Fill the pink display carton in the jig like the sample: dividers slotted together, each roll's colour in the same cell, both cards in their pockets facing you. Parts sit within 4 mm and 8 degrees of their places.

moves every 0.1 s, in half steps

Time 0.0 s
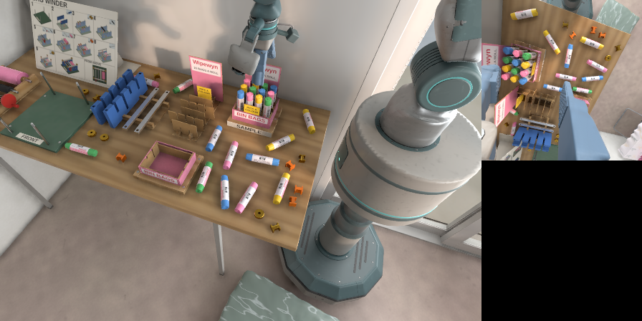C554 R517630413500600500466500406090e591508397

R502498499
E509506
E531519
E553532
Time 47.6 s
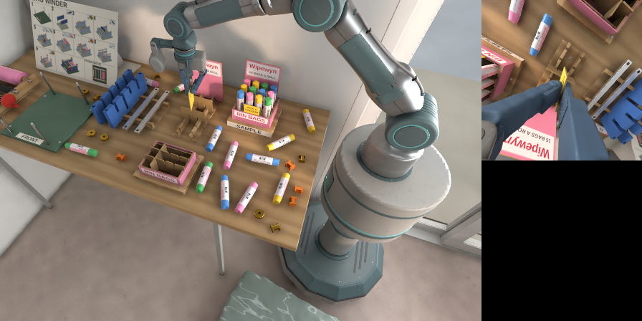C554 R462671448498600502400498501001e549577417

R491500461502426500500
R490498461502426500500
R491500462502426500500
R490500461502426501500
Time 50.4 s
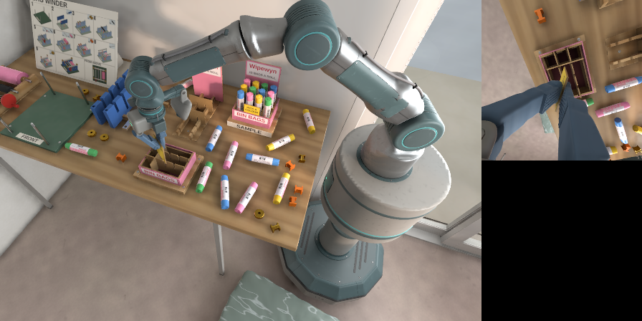C554 R444675391493600503576504564001e540582390

R491502464504426501500
R492506468506432500500
R493510472504442499500
R498514480503462501500
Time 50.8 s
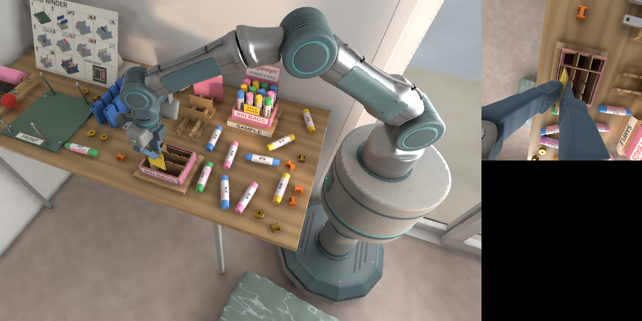C554 R442677384492600503539500592001e538584386

R500514491501480502500
R501506497500492500500
R502500499500496500500
hold
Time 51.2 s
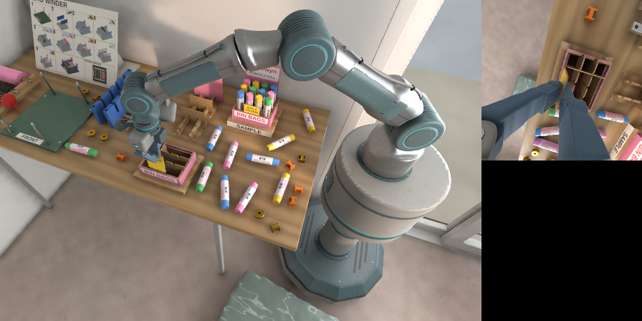C554 R441679383492600503533500594001e537585386

hold
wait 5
R503496503
R504496505
hold
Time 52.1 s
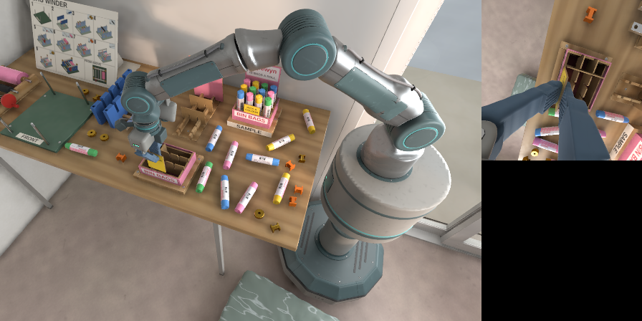C554 R442679383492600503533500594001e538585386

hold
hold
R503500501
R504504501
R504508501
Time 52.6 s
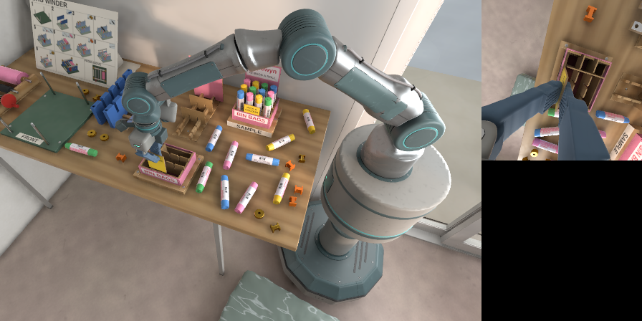C554 R442680383492600503534500594001e538585386

R504508501
R503506501502502499500
R503504501
R502502499
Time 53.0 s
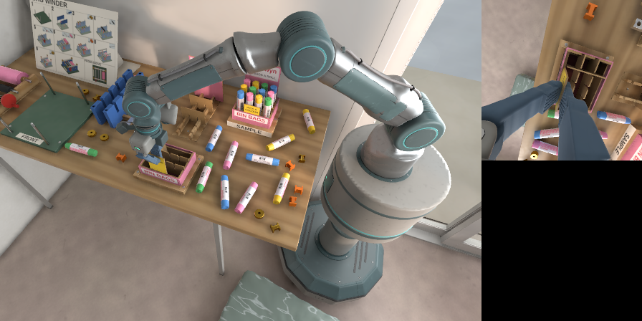C554 R442682383492600504534499594001e537586385

R501500497
R501500497
R502502499
R504504501
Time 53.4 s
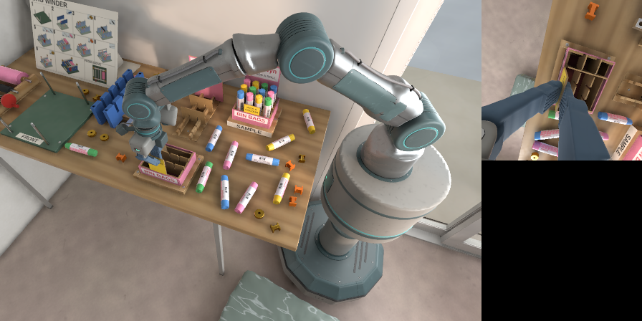C554 R442683383492600504534499594001e537586385

R508502499
R508502499
R504504501
R501508504499500496500
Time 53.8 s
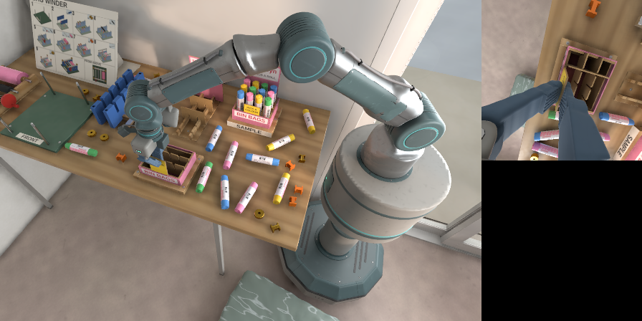C554 R442684383492600504534499594001e537586385

R499508504497500492500
R499506503497500492500
R499504503497500492500
R499506503498500494500
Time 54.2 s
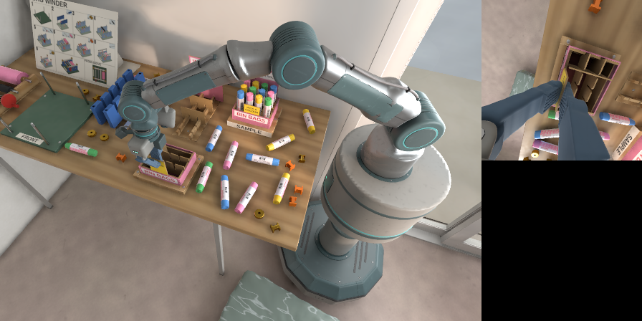C554 R441686383498600502534499594001e534591386

R499506503497500497500
R501508502
R503506501499500498500
R503508501
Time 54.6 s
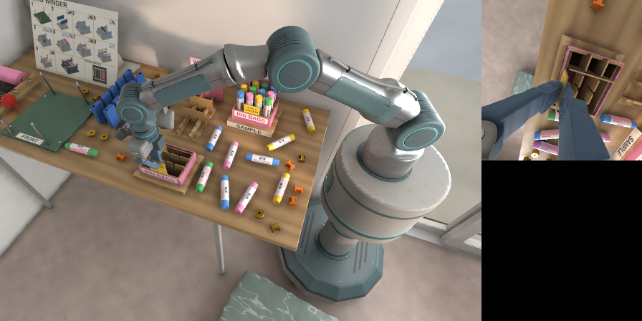C554 R441688383500600501534499594001e532594386

R503508501
R503508501
R503506501
R503508501
